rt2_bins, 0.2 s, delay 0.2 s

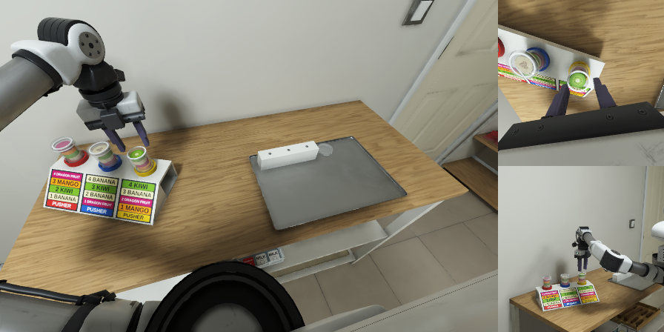R 675 163 172, 1 0 -100, 10 -99 0, 46. Base. Head -15 49. Camera 245 -20 506, 63 -17 -75, -26 -97 0

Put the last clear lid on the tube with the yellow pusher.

0 128 89 130 128 128 135 107 128 128 128 128 128
